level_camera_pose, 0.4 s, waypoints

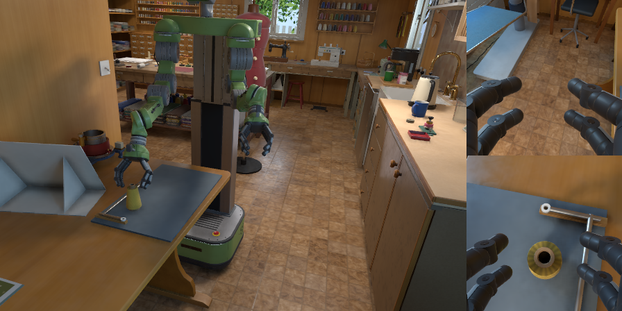R -350 594 1053, -4 82 -57, -100 0 6, 70, tips 19 -43 147, 18 43 146, -18 43 147, -18 -43 146. L 101 431 1051, -1 57 -82, -100 1 2, 45, tips 18 30 147, 18 -30 147, -18 -30 146, -18 30 146. Base. Camera 706, 2 40 92, 100 -5 0
R413648513496582443400500506070t500500500i500500500m500500500r500500500 L525608513499557418400501502045t500500500i500500500m500500500r500500500 B500500500

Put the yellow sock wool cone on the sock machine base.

R413658514496582443400500506070r500501500 L525608513499557418400501502044i500501500
